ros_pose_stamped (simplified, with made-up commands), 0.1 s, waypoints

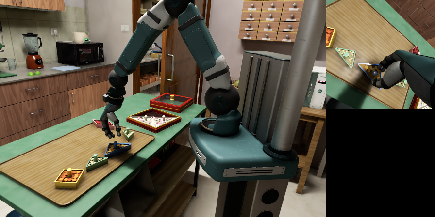R 435 -173 93, -32 33 -89, 68 -57 -46, 35, tips 15 22 125, 21 72 125, 4 72 125. Base. Camera 354 680 519, -13 -93 -34, -99 12 4
pose: {position: {x: 0.4350, y: -0.1729, z: 0.0926}, orientation: {x: -0.884, y: -0.404, z: 0.079, w: 0.223}}
gripper: {position: 0.0354}
thumb: {thumb_x: 0.0151, thumb_y: 0.0217, thumb_z: 0.1246}
index: {index_x: 0.0211, index_y: 0.0722, index_z: 0.1254}
middle: {middle_x: 0.0040, middle_y: 0.0719, middle_z: 0.1252}
base: {forward: 0.0000, left: 0.0000, turn_left: 0.000}

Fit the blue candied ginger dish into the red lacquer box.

pose: {position: {x: 0.4335, y: -0.1753, z: 0.0826}, orientation: {x: -0.885, y: -0.403, z: 0.077, w: 0.222}}
gripper: {position: 0.0252}
thumb: {thumb_x: 0.0151, thumb_y: 0.0277, thumb_z: 0.1246}
index: {index_x: 0.0211, index_y: 0.0672, index_z: 0.1255}
middle: {middle_x: 0.0040, middle_y: 0.0669, middle_z: 0.1251}
base: {forward: 0.0004, left: 0.0000, turn_left: 0.000}
